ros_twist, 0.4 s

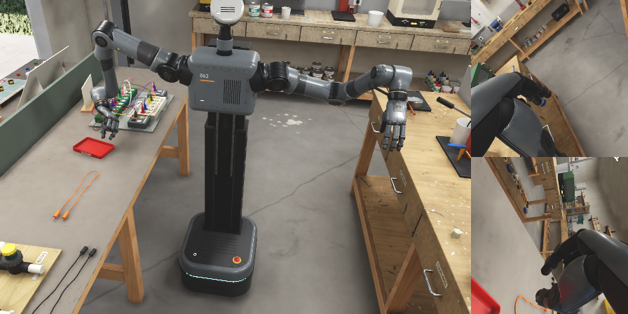R 143 -523 111, 70 -8 -71, 32 92 21, 10, tips 17 28 124, 25 65 125, 6 44 75, -13 40 66. L 332 635 359, 0 0 -100, -100 0 0, 96, tips 17 13 122, 29 -106 123, 6 -107 125, -18 -107 121. Base. Camera 1577 225 1057, -82 -8 -56, -13 99 5

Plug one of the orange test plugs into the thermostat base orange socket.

right_twist: {linear: {x: 0.000, y: 0.000, z: 0.000}, angular: {x: 0.00, y: 0.00, z: 0.00}}
right_gripper: {position: 0.010}
right_thumb: {thumb_x: 0.000, thumb_y: 0.000, thumb_z: 0.000}
right_index: {index_x: 0.000, index_y: 0.000, index_z: 0.000}
right_middle: {middle_x: 0.000, middle_y: 0.000, middle_z: 0.000}
right_ring: {ring_x: 0.000, ring_y: 0.000, ring_z: 0.000}
left_twist: {linear: {x: 0.000, y: 0.000, z: 0.000}, angular: {x: 0.00, y: 0.00, z: 0.00}}
left_gripper: {position: 0.096}
left_thumb: {thumb_x: 0.000, thumb_y: 0.000, thumb_z: 0.000}
left_index: {index_x: 0.000, index_y: 0.000, index_z: 0.000}
left_middle: {middle_x: 0.000, middle_y: 0.000, middle_z: 0.000}
left_ring: {ring_x: 0.000, ring_y: 0.000, ring_z: 0.000}
cmd_vel: {linear: {x: 0.309, y: 0.000}, angular: {z: 0.003}}
